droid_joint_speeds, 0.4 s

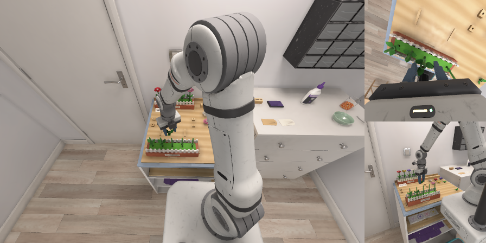R joints -33 22 123 0 35 2, 416 231 191, -1 0 -100, 51 -86 0, 44. Torso joints 587. Base. Head 2 51. Camera 0 152 793, 63 2 -78, 3 -100 0

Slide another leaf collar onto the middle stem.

[0.00, -0.02, 0.18, 0.00, -0.16, 0.03, 0.63, 0.000, 0.000, 0.000, 0.000, 0.00, 0.00]
